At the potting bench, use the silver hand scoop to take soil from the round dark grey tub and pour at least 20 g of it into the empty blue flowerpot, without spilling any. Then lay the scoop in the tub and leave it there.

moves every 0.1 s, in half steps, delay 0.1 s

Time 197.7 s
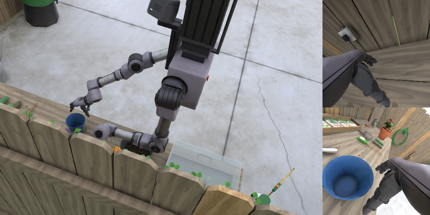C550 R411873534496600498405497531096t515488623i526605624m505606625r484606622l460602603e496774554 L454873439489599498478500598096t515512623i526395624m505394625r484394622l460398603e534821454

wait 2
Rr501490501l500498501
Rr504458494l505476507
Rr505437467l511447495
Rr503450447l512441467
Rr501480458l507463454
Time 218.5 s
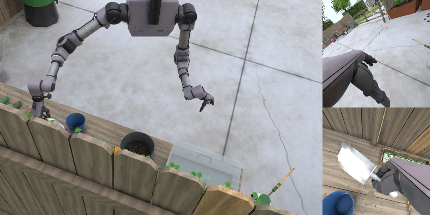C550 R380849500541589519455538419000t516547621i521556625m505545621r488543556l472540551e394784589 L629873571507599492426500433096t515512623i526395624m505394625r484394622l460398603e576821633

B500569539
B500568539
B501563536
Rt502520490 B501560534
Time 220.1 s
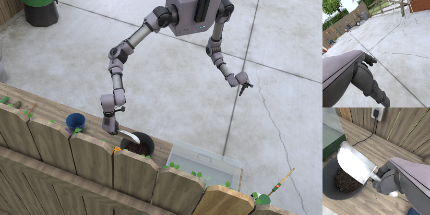C550 R477849487535589528477538410000t516547621i521556625m505545621r488543556l472540551e468783577 L700873617509599494445500417096t515512623i526395624m505394625r484394622l460398603e634821665

R497502504500504500500
R495504507501510502500
R488506512504518503500
R484510517504526503500
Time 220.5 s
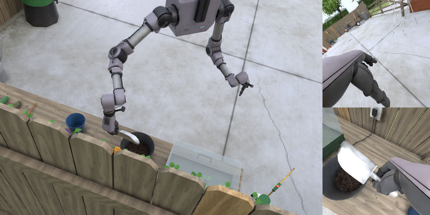C550 R476849488536589527473538411000t516548621i521556625m505545621r488543556l472540551e467783578 L700873617509599494445500417096t515512623i526395624m505394625r484394622l460398603e634821665

R481514520504532503500
R478516524504534505500
R480514523504534505500i499486495
R480514523506534504500
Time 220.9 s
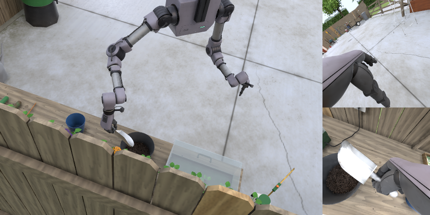C550 R472852492539589522454540421000t516548621i521556625m505545621r488543556l472540551e464782583 L700873617509599494445500417096t515512623i526395624m505394625r484394622l460398603e634821665

R480516523506534504500
R478516524504536505500i499485494
R481518525504536505500
R481520525506534504500
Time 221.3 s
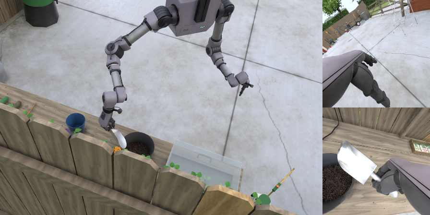C550 R468855497541590515433541438000t516548621i521557626m505545621r488543556l472540551e462781587 L701873617509599494445500417096t515512623i526395624m505394625r484394622l460398603e634821665

R479526526507534505500
R478532524505534506500
R481548525504536505500
R484558521504534505500
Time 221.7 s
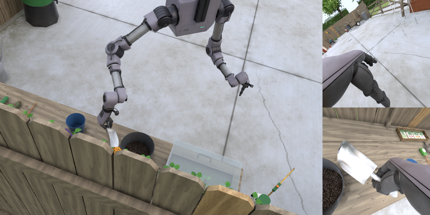C550 R464861502541591508418540459000t516548621i521556625m505545621r488543556l472540551e462784589 L700873617509599494445500417096t515512623i526395624m505394625r484394622l460398603e634821665

R485570516504524503500
R491574509502514504500
R497570504501506502500
R500566500
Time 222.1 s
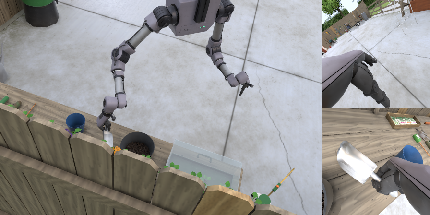C550 R460875506540592504411540476000t516548621i521556625m505545621r488543556l472540551e472794589 L700873617509599494445500417096t515512623i526395624m505394625r484394622l460398603e634821665

R500556500t502520489
R500546500
R499538498
R501528497
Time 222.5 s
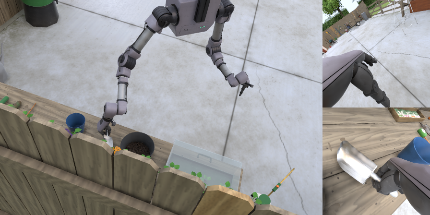C550 R461888506540591504411540477000t516548621i521556625m505545621r488543556l472540551e482801584 L700873617509599494445500417096t515512623i526395624m505394625r484394622l460398603e634821665

R502518499
R500510500t501515492i499489496m500497498
Rt500505498i500496499m500499499
Rt500499500i500501500m500501500
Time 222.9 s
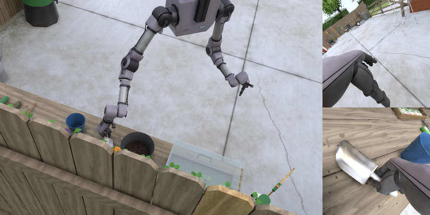C550 R461892506540592504411540476000t516548621i521556625m505545621r488543556l472540551e486802582 L700873617509599494445500417096t515512623i526395624m505394625r484394622l460398603e634821665

hold
Rt500499500m500501500
Ri500500499m500501500
Rt499497500i500502499m500503500
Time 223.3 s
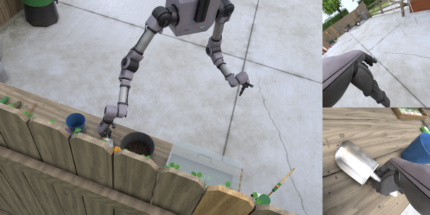C550 R461892506540592503411540476000t517546621i521559626m505546621r488543556l472540551e486802582 L700873617509599494445500417096t515512623i526395624m505394625r484394622l460398603e634821665

Rt498491502i501506500m500511502r500499503l500499502
Rt498484503i501510500m500514503r500499505l501498505
Rt498481503i501513500m500515503r500499505l501498506
Rt499486502i501507500m500517503r500499505l500499505
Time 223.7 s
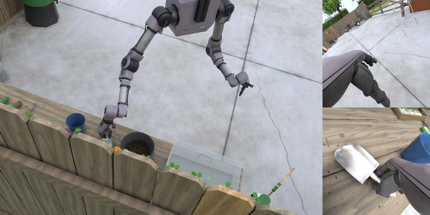C550 R461892506540592503411539476007t516538623i522565625m505556623r488542558l473539553e486802582 L700873617509599494445500417096t515512623i526395624m505394625r484394622l460398603e634821665

Rm500514502r500499505l500500504
Rt500496500m500508501r500499504
Ri500499500m500500499
R498500501i500499500m500498500r500499501
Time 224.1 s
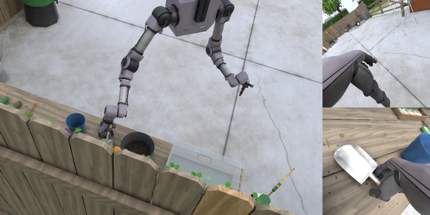C550 R461892506540592503411539476033t515525625i523572625m505573626r489541565l473538559e486802582 L700873617509599494445500417096t515512623i526395624m505394625r484394622l460398603e634821665

R492498502493502503500t500495500i500502500m500501500
R487496500486506509500t500494500i500504500m500504500
R479492503479510512500
R479488501473512513500t500498500
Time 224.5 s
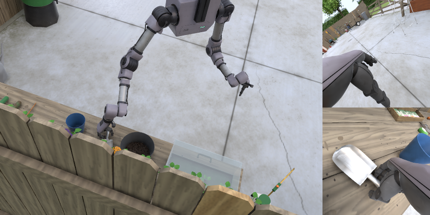C550 R459892506537593498410536476038t515520624i523574625m505574625r489540566l473538559e484803585 L700873617509599494445500417096t515512623i526395624m505394625r484394622l460398603e634821665

R481486507471512514500
R488484508470512517500
R495482509470512517500
R499482512469512515500
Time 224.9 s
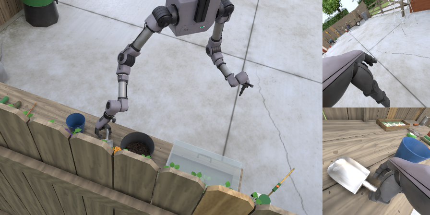C550 R455889506525594476404520479042t515518624i523576625m505576625r489540566l473538559e479803596 L700873617509599494445500417096t515512623i526395624m505394625r484394622l460398603e634821665

R502480513469512515500
R503480512469512515500
R502484508475510512500
R501490506482506509500
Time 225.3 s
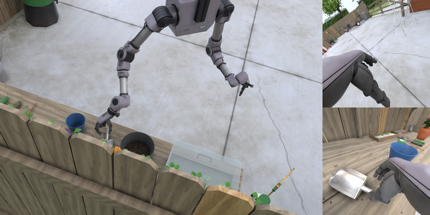C550 R454884507511588455401505485042t515518624i523576625m505576625r489540566l473538559e478805606 L700873617509599494445500417096t515512623i526395624m505394625r484394622l460398603e634821665

hold
hold
hold
hold
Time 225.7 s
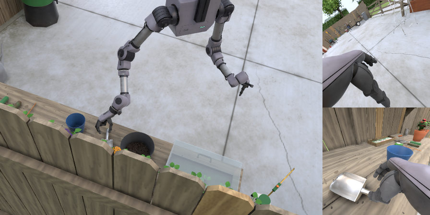C550 R454883508507585448401500487042t515518624i523576625m505576625r489540566l473538559e478805609 L700873617509599494445500417096t515512623i526395624m505394625r484394622l460398603e634821665

hold
R508500498500504500500
R514500498500506500500
R521510497500506500500
R520520495500506500500
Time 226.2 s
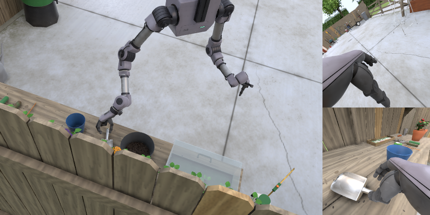C550 R456883508506585447401500489042t515518624i523576625m505576625r489540566l473538559e479806608 L700873617509599494445500417096t515512623i526395624m505394625r484394622l460398603e634821665

R514528491500506500500
R506532488
R500530491
R499526494t500502500i500498500m500499500
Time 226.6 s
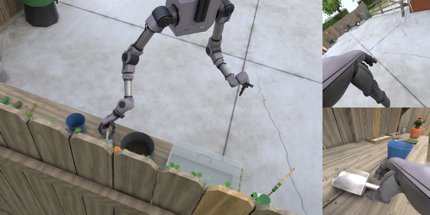C550 R458888506504585447400500493042t515518624i523576625m505576625r489540566l473538559e486810604 L700873617509599494445500417096t515512623i526395624m505394625r484394622l460398603e634821665

R500518496t500505500i500495500m500495500
R501510497t500505500
Rt500504500i500495500m500495500
R500502500t500504500i500495500m500495500
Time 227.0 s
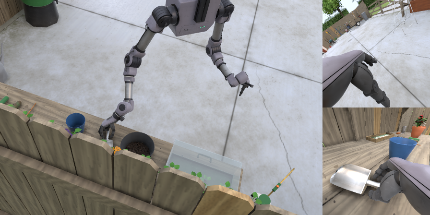C550 R458892505504585447400500493034t515522624i523572625m505572625r489540566l473538559e490811601 L700873617509599494445500417096t515512623i526395624m505394625r484394622l460398603e634821665

Ri500495500m500495500
Rt500504500i499495500m500495500
Rt500504500i500495500m500495500
Rt500504500i499495500m500495500
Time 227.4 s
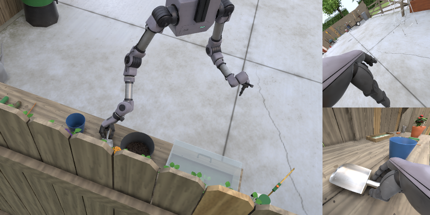C550 R458892505504585447400500493024t515526624i522566625m505566625r489540566l473538559e490811601 L700873617509599494445500417096t515512623i526395624m505394625r484394622l460398603e634821665

Rt500504500i499494500m500495500
Rt500504500i499494500m500495500
Rt500504500i500499500m500495500
Rt500499500m500495500
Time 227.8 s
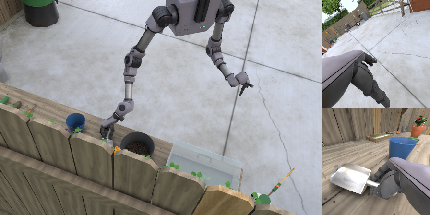C550 R458892505504585447400500493014t515531624i522560626m505559625r489540566l473538559e490811601 L700873617509599494445500417096t515512623i526395624m505394625r484394622l460398603e634821665

Rt500499500m500497500
Rt501511497i499491498m500496498r500500499l500500499
Rt502523492i499487496m500492495r500500497l500500497
Rt503530488i499484494m500489493
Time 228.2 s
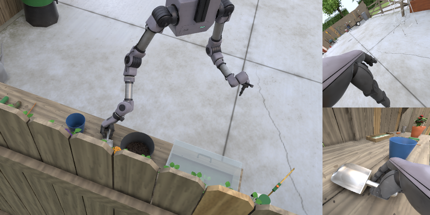C550 R458892505504585447400500493012t515531624i521559626m505556626r489540565l473538559e490811601 L700873617509599494445500417096t515512623i526395624m505394625r484394622l460398603e634821665

Rr500500497l500500498
Ri499484494m500489494r500500497l500500498
R500498500l500500498
R500492500500498500500r500501497l500500498
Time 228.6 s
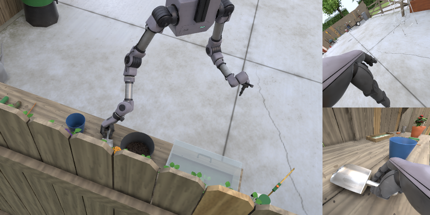C550 R458892505504585447400500493009t515533624i521558626m505555625r489540561l473538556e490811601 L700873617509599494445500417096t515512623i526395624m505394625r484394622l460398603e634821665

R498482501500496500500
R494464501500494500500i499484493r500501497l500501498
R494448501502490499500
R494436501502488499500
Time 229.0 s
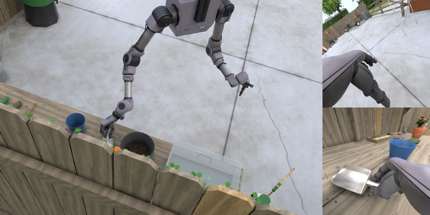C550 R458888505505585448400500490009t515533624i521558626m505555625r488541558l473538554e486810604 L701872617509599494445500417096t515512623i526395624m505394625r484394622l460398603e634821665

R494426501502486499500r500501499l500501498
R493418499502484499500
R493418499504480498500
R497430499504474498500
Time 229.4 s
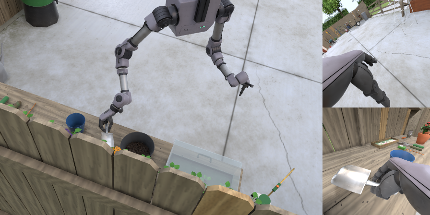C550 R457873505511586450402501480009t514533624i521558626m505555625r488542556l472539551e472800609 L700873617509599494445500417096t515512623i526395624m505394625r484394622l460398603e634821665

R501444497506468499500
R505458496507464501500
R505468493508464503500
R506476490508464503500
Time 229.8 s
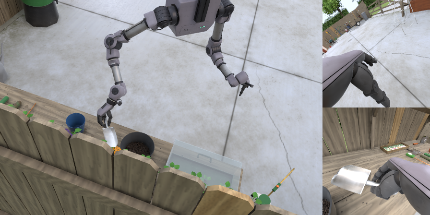C550 R458861505521588457409502459009t514533624i521558626m505555625r488542556l472540551e456782608 L700873617509599494445500417096t515512623i526395624m505394625r484394622l460398603e634821665

R512478488506464504500
R513480485506466504500
R516482483506464504500
R516484479505464506500
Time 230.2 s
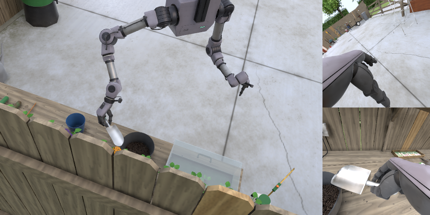C550 R460856503528591469422502437009t514533624i521558626m505555625r488542556l472540551e451771603 L700873617509599494445500417096t515512623i526395624m505394625r484394622l460398603e634821665

R520486477505466506500
R524488475504466505500
R527488474504464505500
R529488473503466507500
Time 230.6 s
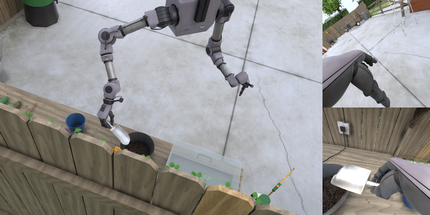C550 R465853499531593481442503419009t514533624i521558626m505555625r488542556l472540551e450768599 L701873617509599494445500417096t515512623i526395624m505394625r484394622l460398603e634821665

R533488471504466509500
R534488470504466509500
R538488468503464507500
R541488469502466508500
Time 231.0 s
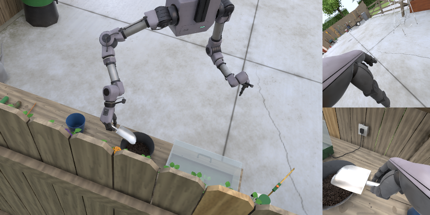C550 R471851493529595492464503407009t514533624i521558626m505555625r488542556l472540551e453771595 L700873617509599494445500417096t515512623i526395624m505394625r484394622l460398603e634821665

R542490471502468508500
R532492480501476506500t505528489i499483493m500490495l500501500
R520494486501484502500
R510496493500492500500
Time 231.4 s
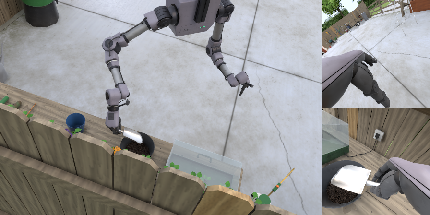C550 R480849488526597499485503401009t515533624i521558626m505555625r488542556l472540551e458778591 L701872617509599494445500417096t515512623i526395624m505394625r484394622l460398603e634821665

hold
hold
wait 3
R498500501
hold
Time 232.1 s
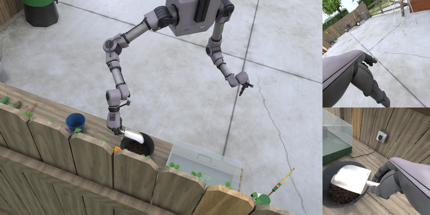C550 R481849487526597500489503401009t515533624i521558626m505556625r488542556l472540551e459779590 L700873617509599494445500417096t515512623i526395624m505394625r484394622l460398603e634821665

hold
hold
R499496494500496504500
R501490488501494511500
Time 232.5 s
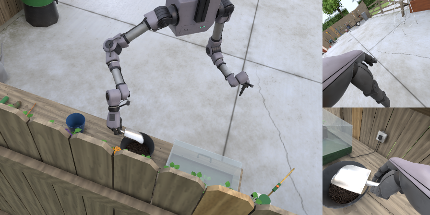C550 R481849487525597500489503401009t515533624i521558626m505556625r488542556l472540551e458779590 L700873617509599494445500417096t515512623i526395624m505394625r484394622l460398603e634821665

R504484480502490519500
R508480474503484525500
R510478471500482529500
R514478469500480531500
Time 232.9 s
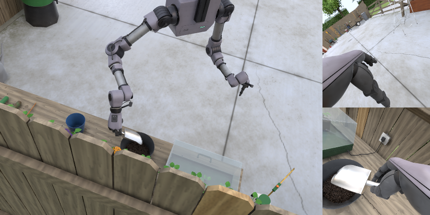C550 R481845483510599503498503400009t515533624i521558626m505556625r488542556l472540551e462782586 L700873617509599494445500417096t515512623i526395624m505394625r484394622l460398603e634821665

R518482473500480533500
R522484476498482532500
R524486480496482533500
R525492483496484533500
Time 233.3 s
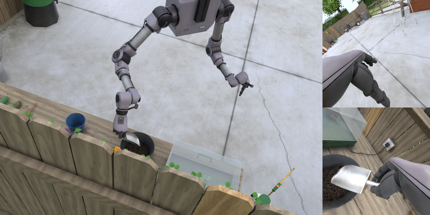C550 R484842477486599502511504401009t515533624i521558626m505556625r488542556l472540551e473791581 L700873617509599494445500417096t515512623i526395624m505394625r484394622l460398603e634821665

R531498485494484534500
R533502491494484534500
R534508497492486535500
R535512499491488536500
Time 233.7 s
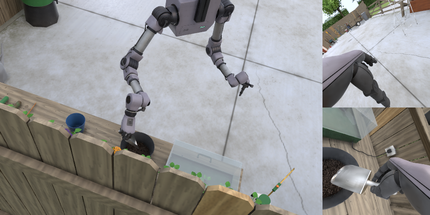C550 R489841474461592495522504403008t515533624i521558626m505556625r488542556l472540551e485800579 L700873617509599494445500417096t515512623i526395624m505394625r484394622l460398603e634821665

R537514502490490534500
R538512504490490534500
R534514506488492535500
R532514507488494535500
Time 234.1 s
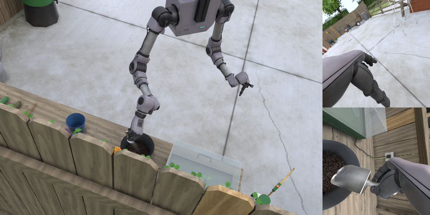C550 R496843474440579485529503404008t515533624i521558626m505556625r488542556l472540551e499809582 L701873617509599494445500417096t515512623i526395624m505394625r484394622l460398603e634821665

R532516511489496537500
R532516511487498537500
R532518511486500536500
R532520511486500536500
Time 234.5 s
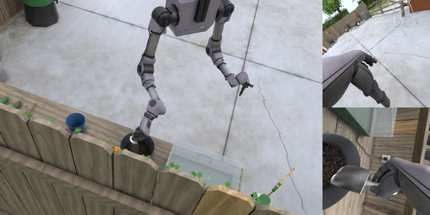C550 R502846476422558477530503405008t515533624i521558626m505556625r488542556l472540551e511815587 L700873617509599494445500417096t515512623i526395624m505394625r484394622l460398603e634821665

R530528512487500537500
R530540512488500535500
R526550508493498521500
R520552506
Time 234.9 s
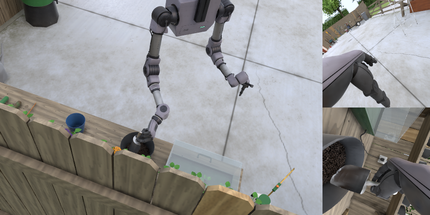C550 R509852478410535473529502404008t515533624i521558626m505556625r488542556l472540551e521817589 L700873617509599494445500417096t515512623i526395624m505394625r484394622l460398603e634821665

R521534507
R528516513502500495500
R534506515503500492500
R533502513504500489500
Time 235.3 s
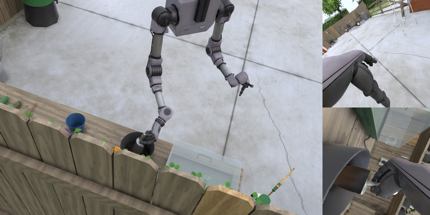C550 R514858480410535473530501405009t515533624i521558626m505556625r488542556l472540551e525817589 L700873617509599494445500417096t515512623i526395624m505394625r484394622l460398603e634821665

R532498511504500489500
R529496510505500487500
R523496507506500484500
R515494504507500481500
